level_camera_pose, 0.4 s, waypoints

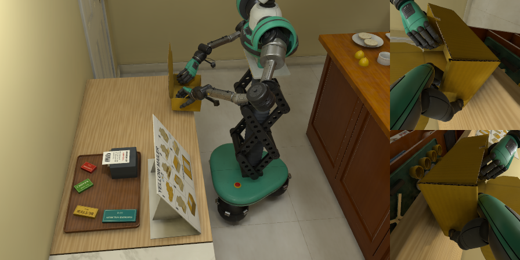R -71 1202 1778, -73 68 -1, 1 1 -100, 5, tips 12 39 123, 21 59 125, 4 59 125, -12 59 121, -28 58 109. L -64 1198 1550, -64 76 -2, 2 -1 -100, 5, tips 16 -37 123, 22 -57 126, 4 -57 126, -13 -58 121, -28 -57 110. Base. Camera 2126, 0 66 75, 100 0 0
R482800694427568499501501400005t500500500i500500500m500500500r500500500l500500500 L484799638436576498502499400005t500500500i500500500m500500500r500500500l500500500 B500500500

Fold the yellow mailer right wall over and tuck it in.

R474799684427568496505500400000t502517494i499491497m500494498r501497499l500499500 L477798627436576496506499400000t501484493i499512496m500507496r501501500l500501500
